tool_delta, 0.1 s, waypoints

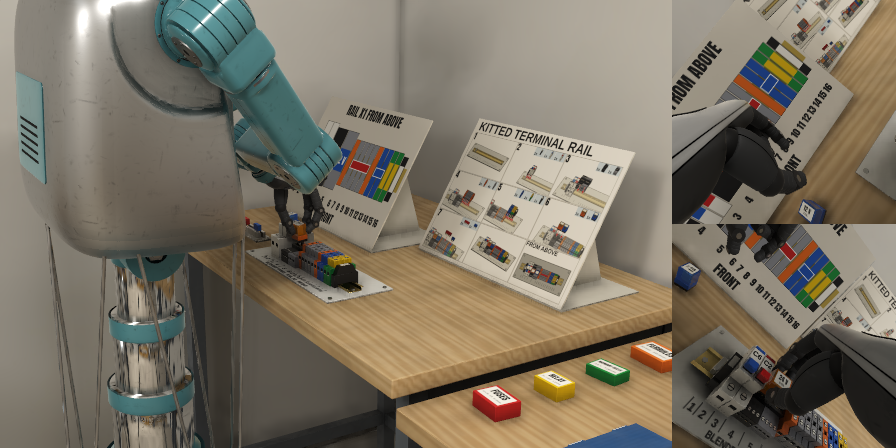R -74 508 1768, 9 100 3, 86 -9 50, 15, tips 15 31 124, 22 60 125, 4 61 125. L -61 455 1950, -1 100 0, -98 -1 -21, 22, tips 15 -21 125, 16 -72 125, 6 -44 74. Base. Camera 1402, 0 27 96, 100 0 0

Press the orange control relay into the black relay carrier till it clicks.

R500502499509500500486t503528489i498481492m501490495 L501500500500500498501t500501500i500500500m500500500 B500500500
